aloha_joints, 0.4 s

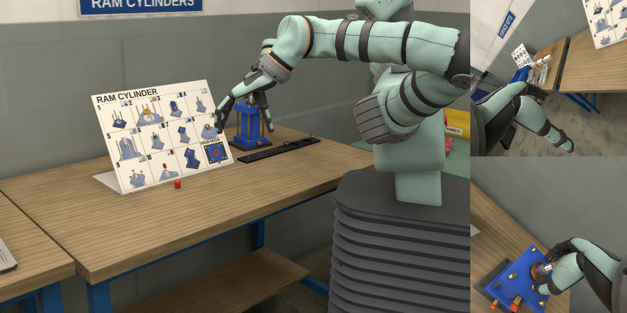R joints 121 81 -115 100 -127 75 -117, 581 -365 185, 0 0 -100, 82 -57 0, 47, tips 13 9 104, 18 68 105, 3 69 105. L joints 74 147 -50 132 128 -69 57, 328 436 308, 0 0 -100, -94 -35 0, 81, tips 13 10 103, 18 -89 104, 3 -90 105. Torso joints 204. Base. Camera 25 1327 576, 32 -89 -33, -94 -35 1
[1.285, 2.564, -0.874, 2.299, 2.242, -1.206, 1.001, 1.00, 0.013, 0.010, 0.103, 0.018, -0.089, 0.104, 0.003, -0.090, 0.105, 2.108, 1.405, -2.006, 1.753, -2.222, 1.304, -2.041, 0.58, 0.013, 0.009, 0.104, 0.018, 0.068, 0.105, 0.003, 0.069, 0.105, 0.204, 0.000, 0.000, 0.000]

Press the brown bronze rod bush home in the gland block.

[1.285, 2.564, -0.874, 2.300, 2.243, -1.206, 1.001, 1.00, 0.013, 0.010, 0.103, 0.018, -0.089, 0.104, 0.003, -0.090, 0.105, 2.108, 1.407, -2.005, 1.752, -2.218, 1.300, -2.050, 0.40, 0.013, 0.022, 0.103, 0.018, 0.060, 0.104, 0.003, 0.062, 0.105, 0.204, 0.000, 0.000, 0.000]
